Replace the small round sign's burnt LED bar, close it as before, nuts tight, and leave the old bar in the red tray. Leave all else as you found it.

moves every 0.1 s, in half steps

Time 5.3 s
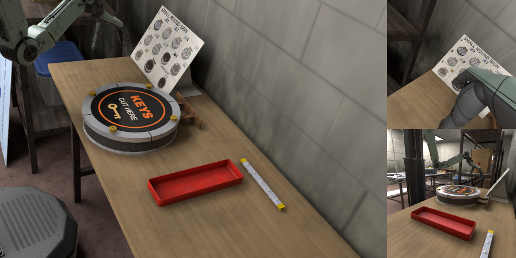C535 R430685650500600500579500561115t519487648i527625649m505626650r484626645e370657557

hold
hold
Ri501500500m501500500r500488501
Ri502500500m502500500r500451492
Ri503500500m502500500r502431465
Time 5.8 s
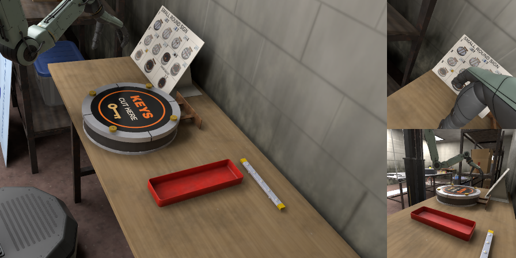C535 R430685650500600500579500561115t519487648i529625649m507626650r483588642e370657557

Rm502500500r503443438
Rr504475447
hold
hold
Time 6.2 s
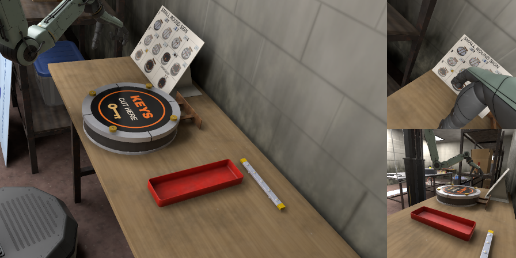C535 R430685650500600500579500561115t519487647i530625649m508626650r487548582e370657557

hold
B496500500
B486500500
B472500500
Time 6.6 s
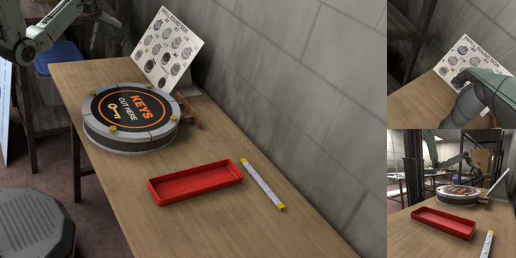C535 R429685649500600500579500561115t519487647i530625649m508626650r487548580e368657556

B460500500
B453500500
B450500500
B451500500
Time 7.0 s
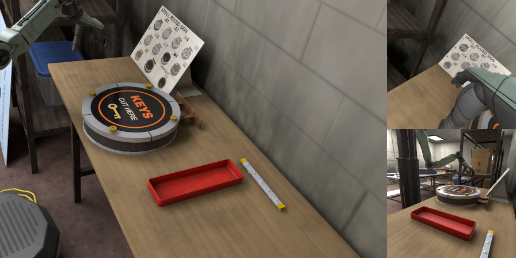C535 R412684636500600500579500561115t519487647i530625649m508626650r487548580e353657544

B456500500
B466500500
B479500500
hold
